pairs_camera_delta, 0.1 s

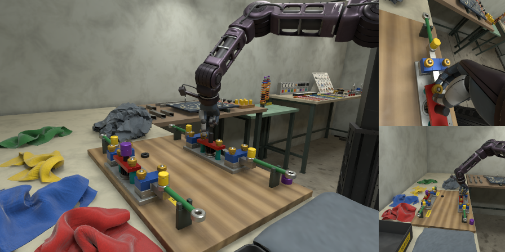R 50 25 796, -6 100 4, 17 -3 99, 15, tips 12 24 104, 20 53 106, 5 51 105, -8 35 48, -18 35 43. Base. Camera 319, 3 -97 -25

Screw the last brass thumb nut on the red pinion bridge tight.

position x=-2 y=+0 z=+0 rotation rx=+0.7 ry=-17.4 rz=-4.0 grip=+5 thumb thumb_x=+0 thumb_y=-4 thumb_z=+0 index index_x=+0 index_y=+3 index_z=+0 middle middle_x=+0 middle_y=+3 middle_z=+0 ring ring_x=+0 ring_y=-1 ring_z=+1 little little_x=+0 little_y=+0 little_z=+0 | base forward=+0 left=+0 turn_left=+0.0
